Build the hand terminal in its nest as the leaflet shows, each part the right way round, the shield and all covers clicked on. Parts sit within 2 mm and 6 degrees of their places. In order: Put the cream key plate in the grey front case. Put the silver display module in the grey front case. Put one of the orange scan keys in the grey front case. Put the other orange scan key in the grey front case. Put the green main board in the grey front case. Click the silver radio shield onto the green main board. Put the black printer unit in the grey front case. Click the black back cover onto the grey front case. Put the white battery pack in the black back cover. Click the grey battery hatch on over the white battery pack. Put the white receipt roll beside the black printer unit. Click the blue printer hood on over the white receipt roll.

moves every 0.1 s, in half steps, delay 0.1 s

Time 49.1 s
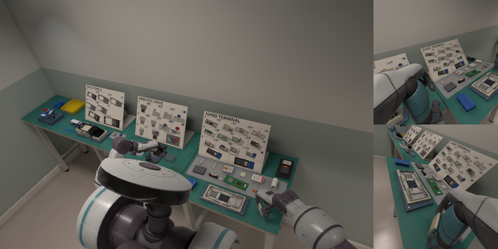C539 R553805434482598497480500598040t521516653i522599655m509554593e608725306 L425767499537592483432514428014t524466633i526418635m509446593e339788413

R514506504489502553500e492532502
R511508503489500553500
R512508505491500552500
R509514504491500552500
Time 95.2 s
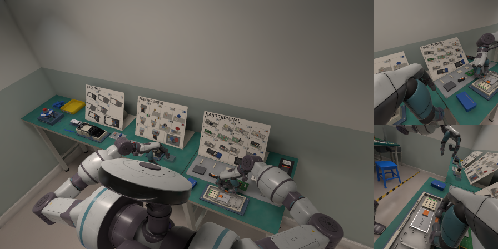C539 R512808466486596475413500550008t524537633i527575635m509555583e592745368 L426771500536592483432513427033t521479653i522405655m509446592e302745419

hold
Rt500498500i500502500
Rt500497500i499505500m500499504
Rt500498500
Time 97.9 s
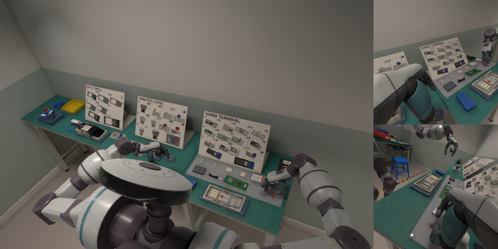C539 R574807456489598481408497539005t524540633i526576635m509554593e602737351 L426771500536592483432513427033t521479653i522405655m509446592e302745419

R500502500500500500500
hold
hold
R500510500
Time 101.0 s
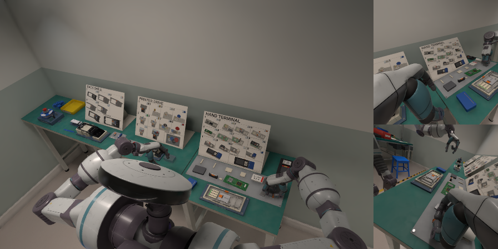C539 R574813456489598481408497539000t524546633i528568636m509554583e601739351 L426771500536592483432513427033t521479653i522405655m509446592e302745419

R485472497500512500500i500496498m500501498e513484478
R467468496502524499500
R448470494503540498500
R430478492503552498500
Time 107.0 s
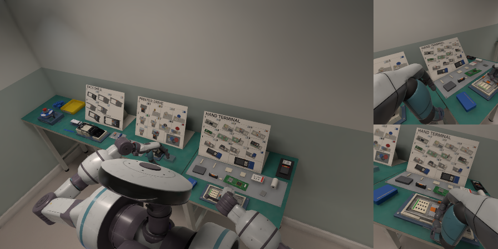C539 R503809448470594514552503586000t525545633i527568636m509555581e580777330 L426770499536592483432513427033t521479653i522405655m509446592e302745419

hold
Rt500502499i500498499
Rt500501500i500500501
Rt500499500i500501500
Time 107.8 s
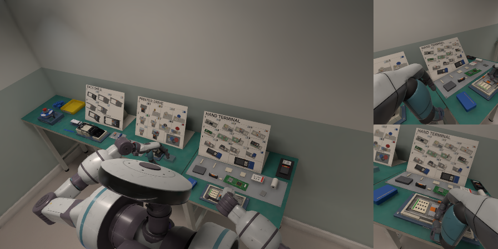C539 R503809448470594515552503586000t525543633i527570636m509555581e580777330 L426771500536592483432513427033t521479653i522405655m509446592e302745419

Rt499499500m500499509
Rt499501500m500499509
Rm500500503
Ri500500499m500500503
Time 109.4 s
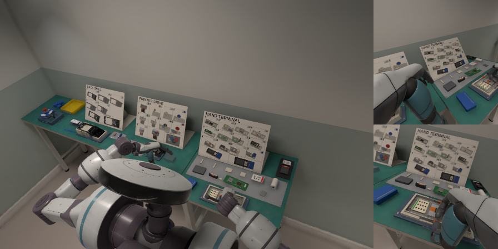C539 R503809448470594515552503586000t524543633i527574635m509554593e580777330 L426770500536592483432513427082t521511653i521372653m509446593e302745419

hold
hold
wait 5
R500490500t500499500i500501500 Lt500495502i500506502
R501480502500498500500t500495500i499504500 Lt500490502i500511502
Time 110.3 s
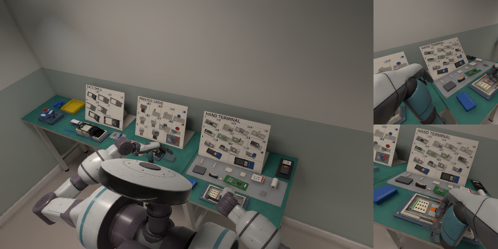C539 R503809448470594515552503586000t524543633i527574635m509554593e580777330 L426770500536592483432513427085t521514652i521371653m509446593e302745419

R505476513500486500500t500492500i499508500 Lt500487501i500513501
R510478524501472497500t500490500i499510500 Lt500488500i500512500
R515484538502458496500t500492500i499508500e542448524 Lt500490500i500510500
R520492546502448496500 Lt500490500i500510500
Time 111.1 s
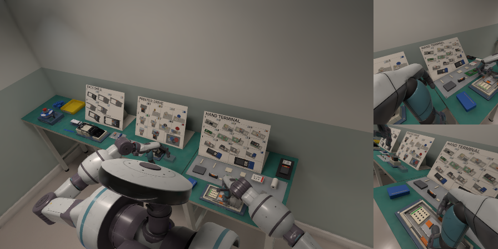C539 R508803461471596501502500600018t524531633i525586635m509554593e592760341 L426770500536592483432513427044t522488652i522400649m509446593e302745419

R523498551506440499500 Lt502493485i502509491
R523498551504440500500 Lt501493491i502510496
R522502552504440500500 Lt500492496i501510499
R522502552507442500500 Lt500490499i501505500
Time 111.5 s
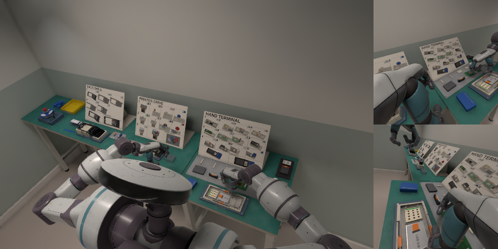C539 R513803472476597491453496588018t524531633i525586635m509554593e594750357 L426770499536592483432513427025t524475634i525414635m509446593e302745419

R520502549505446501500 Li500505500
R516502544504450500500 Lt500498500i500503500
R513506534504458500500 Lt500499500
R511508526503466501500 Lt500499500
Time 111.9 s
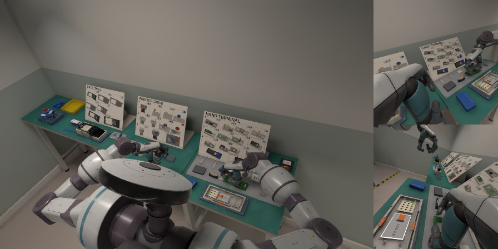C539 R517804481479597488425492565018t524531633i525586635m509554593e590750368 L426770500536592483432513427014t524467633i526420635m509446593e302745419

R506512518503480501500 Lt500497500
R503514510502492499500 Lt500499500i500501500
R501510502499498498500 Lt501498499i501503499m500500497
R502504499 Lt500498500i500499500m500500501
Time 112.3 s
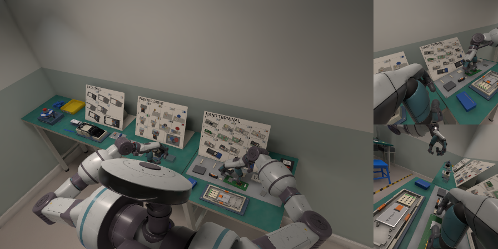C539 R519806486481597486415490551018t524531633i525586635m509554593e585751376 L426771500536592483432513427011t524465633i526421635m509446592e302745419

Li500499500m500500501
R500500500500500500500
R500502500
R500508500
R500516500500498500500
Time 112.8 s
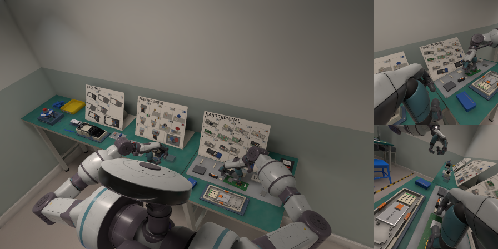C539 R519807485481597486415491551018t524531633i525586635m509554593e585751376 L426770500536592483432513427010t524463633i526420635m509446593e302745419

R499518498
R499518498e499502498
R500514500
R501508502
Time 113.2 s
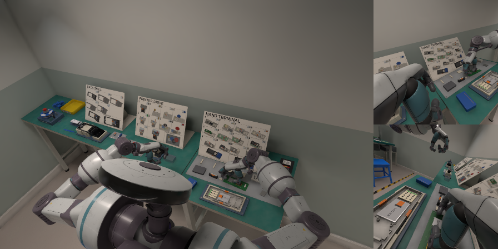C539 R519810485481597486414491551018t524531633i525586635m509554593e584752376 L426771500536592483432513427010t524463633i526420635m509446593e302745419

R500506500
hold
hold
Rt500503500i500497500
Rt500505500i501495500
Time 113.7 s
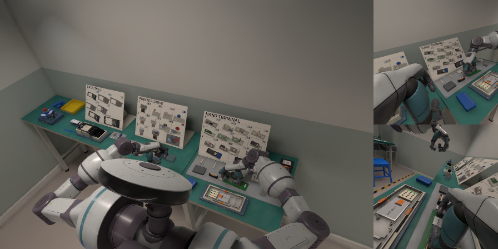C539 R519811485481597486414491551018t524531633i525586635m509554593e584752376 L426770499536592483432513427010t524463633i526420635m509446593e302745419

hold
Ri501495500
Ri501495500
Ri499500500
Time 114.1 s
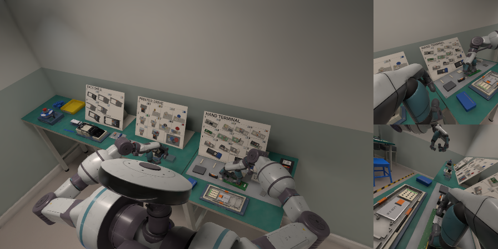C539 R519811485481597486414491551011t524536633i526580635m509554593e584752376 L426770499536592483432513427010t524463633i526420635m509446593e302745419

Rt500502501
Rt500503501
Ri500501500
Rt500503500
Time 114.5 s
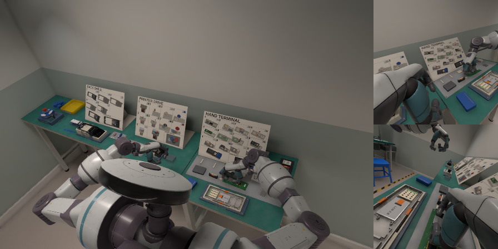C539 R519811485481597486414491551009t524538633i526581635m509554593e584752376 L426770499536592483432513427010t524463633i526420635m509446593e302745419

Rt500499499i501498499
Rt500501499i501495498m500500497
Rm500500496
Ri500497499
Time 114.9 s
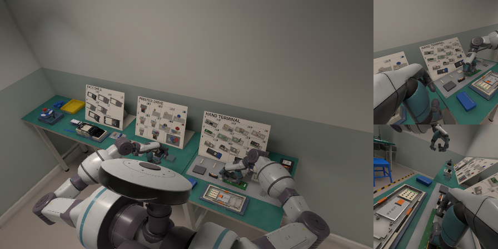C539 R519811485481597486414491551008t524539632i526580635m509554591e584752376 L426770500536592483432513427010t524463633i526420635m509446593e302745419

Rm500500496
hold
Rm500500497
R500498500
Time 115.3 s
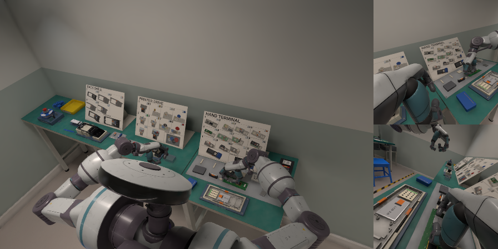C539 R519811485481597486414491551008t524539633i526580635m509554587e584752376 L426770499536592483432513427010t524463633i526420635m509446593e302745419

R500490500
R496476498
R491462493t500504499i500496499m500501499
R477454481i501496499m500501498
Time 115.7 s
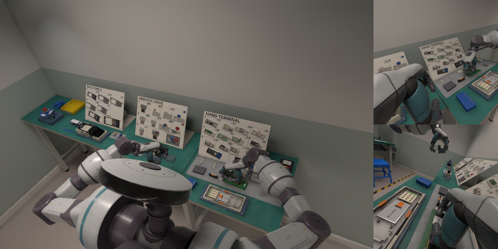C539 R518808485481597486414491551008t524538633i526579635m509554586e584752376 L426770500536592483432513427010t524463633i526420635m509446593e302745419

R457456463498498497500t501505498i501495499m500500497e518482487
R440466449497498495500m500500496e517484485
R431478443497498495500t501506497e511492484
R430492441498498497500t501507497i501494497m500501497e508502486
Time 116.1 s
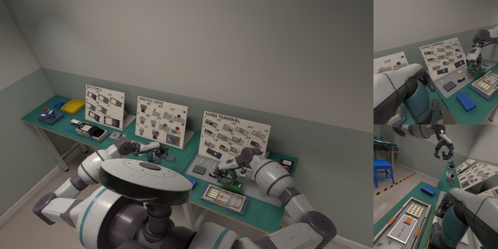C539 R506799474485598484413495550008t525538633i526579635m509555581e588748372 L426770499536592483432513427010t524463633i526420635m509446593e302745419

R435504445498496497500m500501498e503506489
R446514455t501508497i501493497m500501498e497510495
R461516470497498499500
R476524479
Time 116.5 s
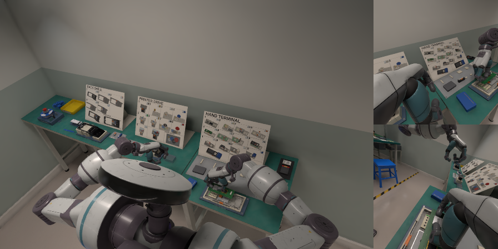C539 R496801465488598483412497548009t525538633i526579635m509556579e589749370 L426770499536592483432513427010t524463633i526420635m509446593e302745419

R488518491t500506498i500496499
R496514498t500504498i500497499
Rm500499501
Rm500499502
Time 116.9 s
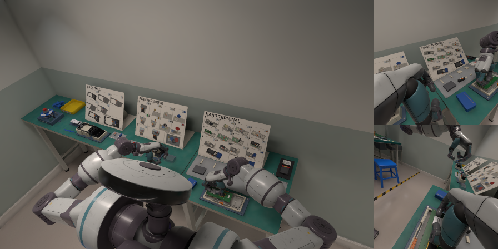C539 R493804463487598482412497548009t524539633i526579636m509556579e588751370 L426770500536592483432513427010t524463633i526420635m509446593e302745419

hold
hold
R500502500496502498500
R500504500494504497500
R500508500495502499500
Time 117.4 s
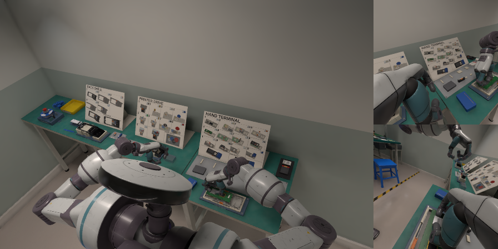C539 R493805463488597481413499549008t524539633i526579636m509555581e588751370 L426770499536592483432513427010t524463633i526420635m509446593e302745419

R500512500
R500514500
R500512500
R502510499
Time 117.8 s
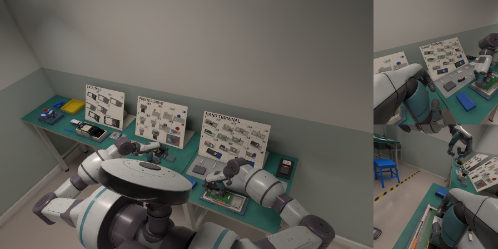C539 R493807463488597479413500549008t524539633i526579636m509555581e587752371 L426770500536592483432513427010t524463633i526420635m509446593e302745419

R502508499
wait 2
Rt501503499m500500501
Rt500501500i500499500m500500501
Rt500499500i500501500m500500499
Rm500500499
Rt500498500i500502500
Rt500498500
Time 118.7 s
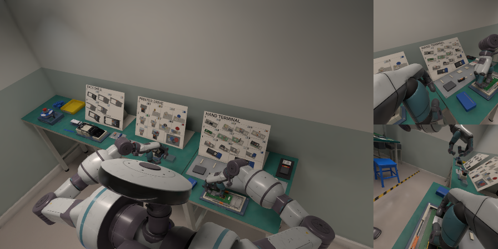C539 R493808463488597479413500549011t524537633i526581636m509555580e587753370 L426770500536592483432513427010t524463633i526420635m509446593e302745419

Rt500497500i499503500
Rt500497500m500499505
Ri500501500m500500507
Rm500500508
Rm500500507
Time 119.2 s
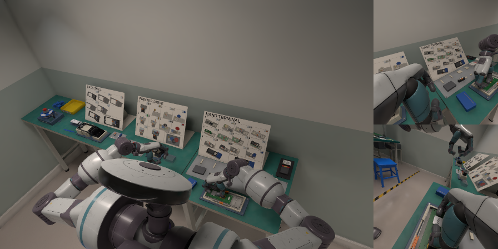C539 R493808463488597479413500549014t524534633i526583636m509555586e587753370 L426770500536592483432513427010t524463633i526420635m509446593e302745419

Rm500500505
Rm500500503
hold
Rm500500501
Rt500499500i500501499
R498490501t500497500i499503499
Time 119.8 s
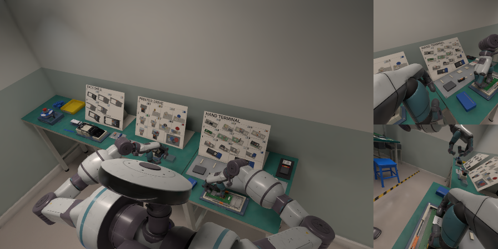C539 R493808463488597479413500549014t524534633i526583636m509554593e587753370 L426770500536592483432513427010t524463633i526420635m509446593e302745419

R503480501
R523478500501502502500i500502500
R547480498501504502500
R574486496500504500500
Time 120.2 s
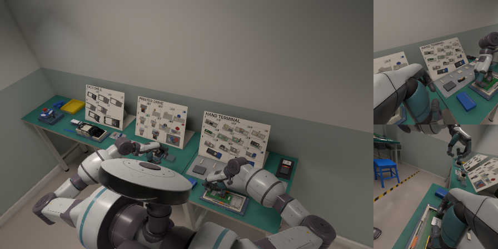C539 R497805463488597480414499550018t524531633i525585635m509554593e589751368 L426771500536592483432513427010t524463633i526420635m509446593e302745419

R595492495500506500500e533476457
R605498496500508500500e533476453
R607498497500508500500e527480452
R606500495501508502500e524484454
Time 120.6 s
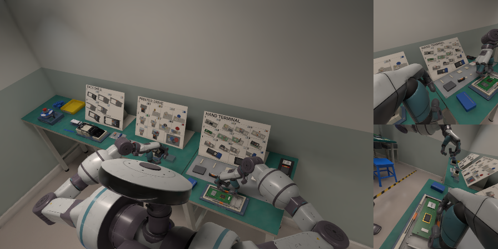C539 R517803462487597481416499555019t524531633i526586635m509554593e596746358 L426770500536592483432513427010t524463633i526420635m509446593e302745419

R606502495502508499500e521484457
R606504495502506499500e518484464
R606504495500506500500
R599508495500508500500
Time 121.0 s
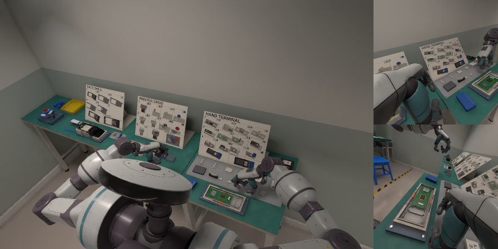C539 R541803462485597483419498559019t524531633i526586635m509554593e600743349 L426770499536592483432513427010t524463633i526420635m509446593e302745419

R590508496500508500500
R572512497
R557514499501504497500
R532516500
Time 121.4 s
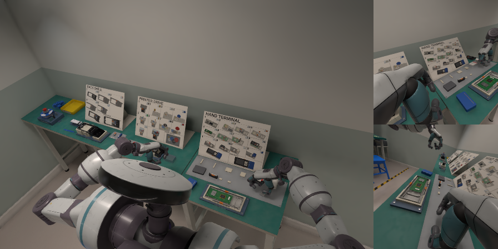C539 R557805461483597484422497562019t524531633i526586635m509554593e601742346 L426770499536592483432513427010t524463633i526420635m509446593e302745419

R513516499
R503512501
R500504500500500500500
hold
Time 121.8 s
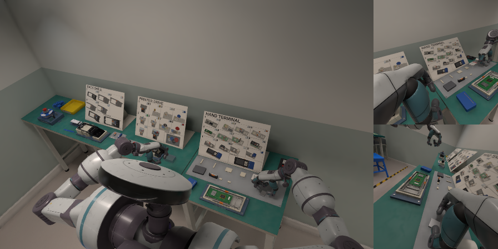C539 R562808461484598484423498563019t524531633i526586635m509554593e601743345 L426771499536592483432513427010t524463633i526420635m509446593e302745419

hold
R500508500e503496501
R502518499
R502520499
R500516500
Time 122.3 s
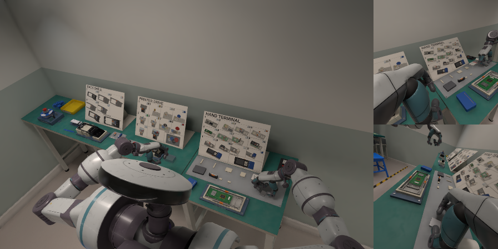C539 R562810461484597484423498563019t524531633i526586635m509554593e601743345 L426771499536592483432513427010t524463633i526420635m509446593e302745419

R500512500
R500510500
hold
hold
